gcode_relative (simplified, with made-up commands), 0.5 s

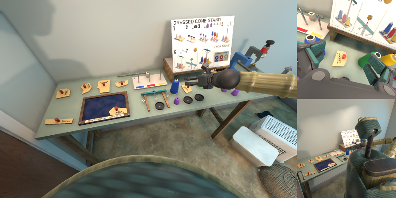R 733 -179 906, 72 34 -60, 42 -91 0, 111. Camera 129 11 1359, 66 10 -74, 15 -99 0

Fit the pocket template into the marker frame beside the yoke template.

G91 G1 X5.1 Y-0.4 Z-10.4 A0.1 B0.1 C-0.3 S111.5
